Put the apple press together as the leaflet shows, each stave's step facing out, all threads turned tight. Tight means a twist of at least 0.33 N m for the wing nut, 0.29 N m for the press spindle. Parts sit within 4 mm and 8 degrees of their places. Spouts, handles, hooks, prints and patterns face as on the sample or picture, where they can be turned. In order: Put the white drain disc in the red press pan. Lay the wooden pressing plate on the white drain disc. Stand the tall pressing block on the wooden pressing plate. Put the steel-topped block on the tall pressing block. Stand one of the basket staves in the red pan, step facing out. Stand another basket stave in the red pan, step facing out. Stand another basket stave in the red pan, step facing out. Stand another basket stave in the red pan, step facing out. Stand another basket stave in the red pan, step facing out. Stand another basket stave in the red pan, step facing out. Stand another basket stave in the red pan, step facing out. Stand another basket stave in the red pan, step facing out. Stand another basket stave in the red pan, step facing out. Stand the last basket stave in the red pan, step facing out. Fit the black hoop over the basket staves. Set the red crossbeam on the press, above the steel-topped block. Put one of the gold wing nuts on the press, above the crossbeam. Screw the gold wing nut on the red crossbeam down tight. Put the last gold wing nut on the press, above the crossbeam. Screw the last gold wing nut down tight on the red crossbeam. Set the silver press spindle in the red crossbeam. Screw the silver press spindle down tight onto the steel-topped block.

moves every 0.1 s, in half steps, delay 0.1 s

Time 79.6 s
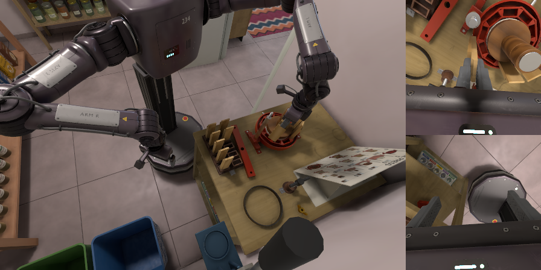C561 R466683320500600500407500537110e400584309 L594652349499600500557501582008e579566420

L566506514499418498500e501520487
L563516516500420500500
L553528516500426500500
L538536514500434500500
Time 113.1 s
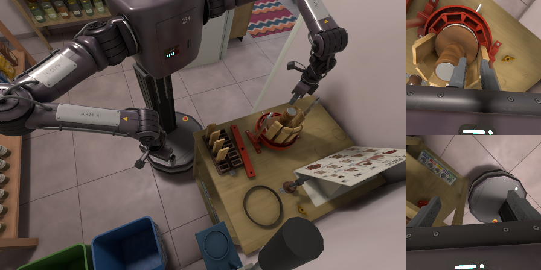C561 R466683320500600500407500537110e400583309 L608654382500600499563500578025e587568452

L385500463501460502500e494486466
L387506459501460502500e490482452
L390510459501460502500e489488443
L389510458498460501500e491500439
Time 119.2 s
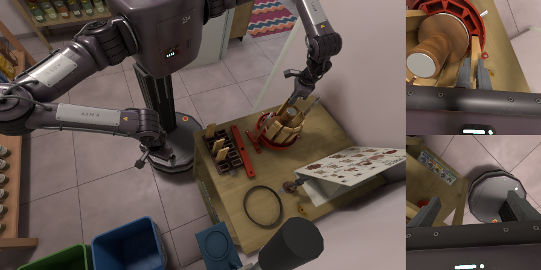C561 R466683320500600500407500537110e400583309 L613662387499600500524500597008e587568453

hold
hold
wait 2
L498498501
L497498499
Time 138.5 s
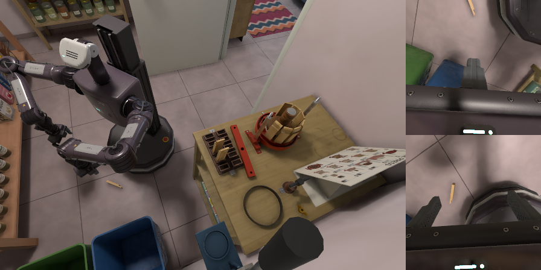C561 R297782386500600500503500600110e264683445 L367760329500600500575500566000e434663314

hold
hold
hold
hold
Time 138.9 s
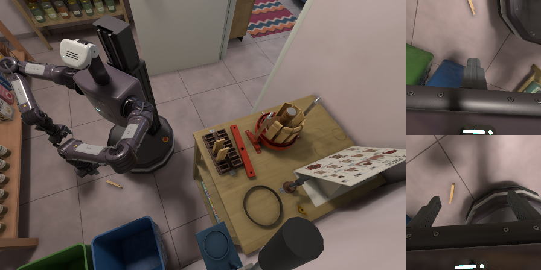C561 R297783387500600500503500600110e264683445 L367761328500600500575500566000e434664314

R500504500 L501504502
R500512500e501514497 L501514502e497516499
R503524501e499528498 L501526502e500528500
R503536501e501538497 L503536501e500538500
R500546500e500542496 L502546499e497544499
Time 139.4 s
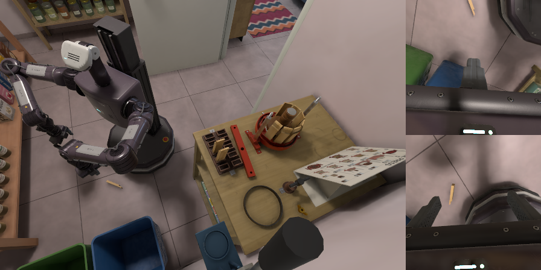C561 R297786387500600500503500600110e264686445 L367764329500600500575500566000e434667314

R500552500e498546494 L500552500e496550498
R501548502e500546496 L501550502e496550498
R503542501e501542497 L501542502e499544498
R503538501e501540497 L503540501e500542500
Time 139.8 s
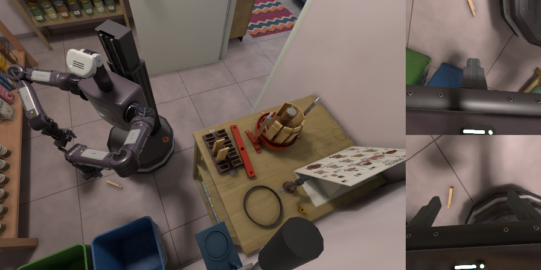C561 R296796387500600500503500600110e264696444 L367774329500600500575500566000e434677314

R500538500e501542497 L502540499e500542500
R500540500e499542498 L501540502e500542500
R501542502e501542497 L501540502e499544498
R501536502e501540497 L501538502e499540498
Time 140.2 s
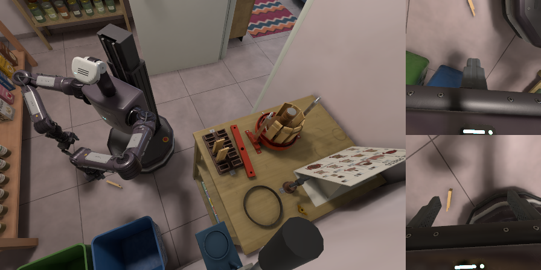C561 R297806387500600500503500600110e264705444 L367784329500600500575500566000e434686314

R500534500e501536497 L502534499e500538500
R502538499e500538496 L502536499e498540501
R502540499e500542496 L500542500e497542499
R501536502e499540498 L501538502e497540499
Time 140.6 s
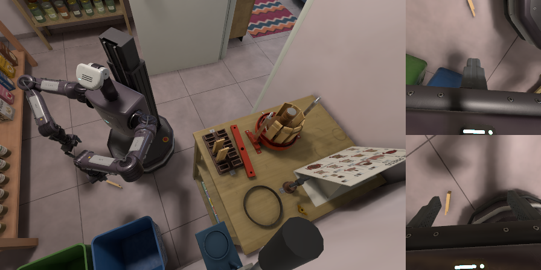C561 R297815387500600500503500600110e264714444 L367793329500600500575500566000e434695314

R501530502e500534500 L501530502e500536500
R500520500e501530502 L503520501e502528503
Le501518502
L500500500
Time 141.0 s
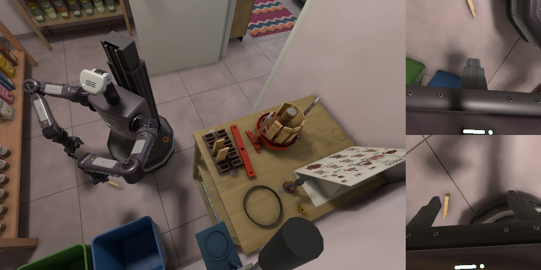C561 R297822387500600500503500600110e264722445 L367800329500600500575500566000e434703314

hold
hold
hold
L503518501500516500526
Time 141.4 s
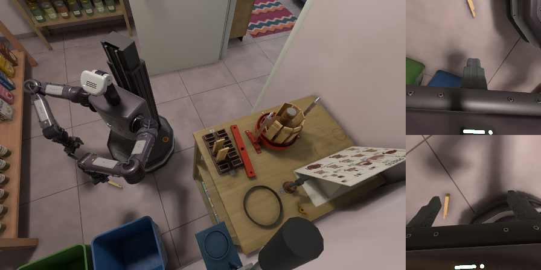C561 R296822387500600500503500600110e264722445 L367800329500600500575500566000e434703314

L504538502500534500500
L505550504497546499500
L506556501493552497500e470514498
L507558500488554496500e459508503
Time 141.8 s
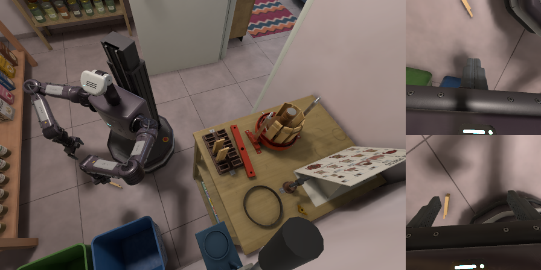C561 R296822387500600500503500600110e264722445 L367807329500600499587500549006e432706313

L506556498481552496500
L506556498479552497500
L504556500477552498500
L503556498477552501500
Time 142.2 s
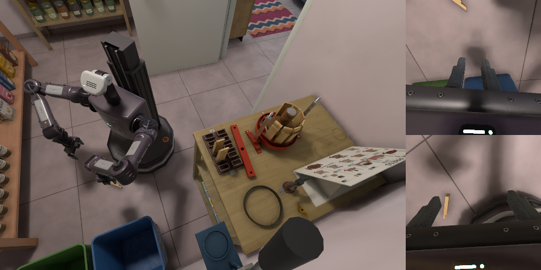C561 R296822387500600500503500600110e264722445 L369820329501599487600500510026e423708314

L503556498479552504500e486550493
L502554499480552506500e519576481
L503556501478552507500e536584482
L500556500480552510500e553582482
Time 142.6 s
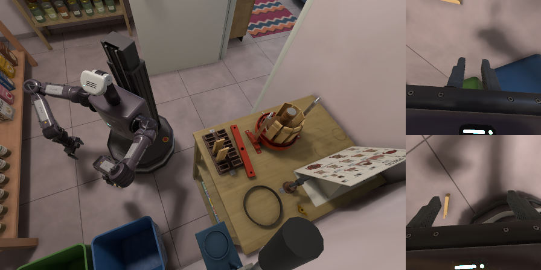C561 R296822387500600500503500600110e264722445 L369833328491596472595500470026e420719312

L497554502482552512500e572578486
L499552503483550514500e581562493
L499552503484550515500e573546503
L497550502485550517500e560534504
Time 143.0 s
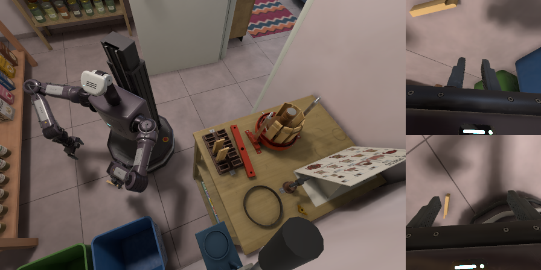C561 R296822387500600500503500600110e264722445 L369845329471590466577500436026e434735310

L495548503488548518500e544530505
L496546505489548519500e537540509
L494548506490552521500e540550514
L493548507492554524500e541554519
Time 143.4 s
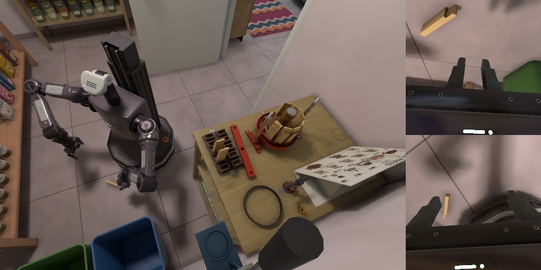C561 R296822387500600500503500600110e264722445 L368857330450582472548500412026e444743311

L494548509495554525500e539556523
L493546512496554524500e535556525
L493546512496554524500e525556527
L494546513501554523500e510556527
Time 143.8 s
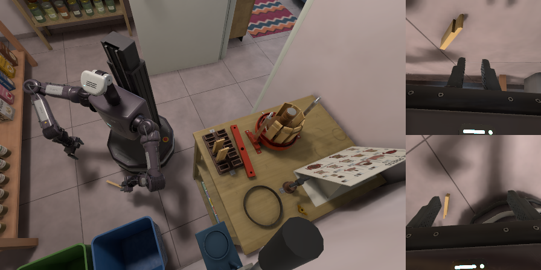C561 R297822387500600500503500600110e264722445 L367868332430571493510500401026e453755316

L497544514504552524500e499556527
L496544512505544523500e486562530
L495544510507532522500e477568539
L493540507506518520500e479568545
